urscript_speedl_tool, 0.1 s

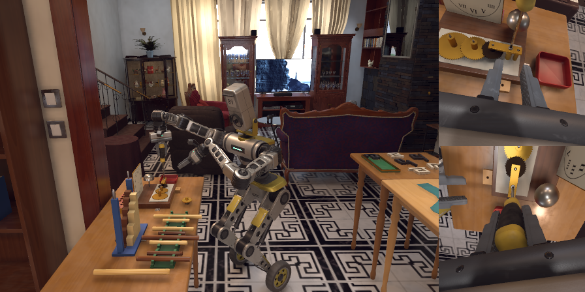R -322 543 1664, 2 100 0, -94 2 -35, 29. L -224 614 1662, -82 57 2, 2 -1 100, 25. Base. Camera 1553, -1 29 96, 100 2 0

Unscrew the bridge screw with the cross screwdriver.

speedl(in_tool([-0.005, 0.001, 0.000, 0.03, 0.02, -2.20]), a=5) # right
rq_move(211) # right
speedl(in_tool([0.000, 0.000, 0.000, 0.00, 0.00, 0.00]), a=5) # left
rq_move(196) # left
set_base([0.000, 0.000, 0.00])
